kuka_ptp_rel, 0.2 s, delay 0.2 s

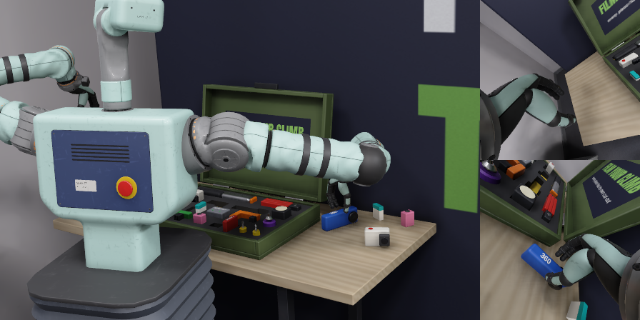R joints 35 72 -37 85 119 -61 -30, 500 -374 57, 0 -1 -100, 63 78 0, 37, tips 13 15 104, 18 64 105, 4 64 105. L joints 76 104 -52 130 108 -81 76, 415 312 311, 0 0 -100, -100 0 0, 44, tips 13 -11 105, 18 -68 106, 3 -68 106. Torso joints 282. Base. Camera -1389 -787 780, 90 33 -29, 32 -94 -6

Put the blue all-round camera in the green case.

R: PTP_REL {A1 -0.14, A2 -0.37, A3 -0.06, A4 -0.29, A5 -0.25, A6 0.22, A7 -0.30}
R: GRIP(23.5)
R: SET_thumb({thumb_x 0.1, thumb_y 1.9, thumb_z 0.0})
R: SET_index({index_x 0.0, index_y -3.5, index_z 0.0})
R: SET_middle({middle_x 0.0, middle_y -2.3, middle_z 0.0})
L: PTP_REL {A1 -0.01, A2 0.05, A3 0.01, A4 0.03, A5 0.01, A6 0.04, A7 -0.02}
L: GRIP(44.4)
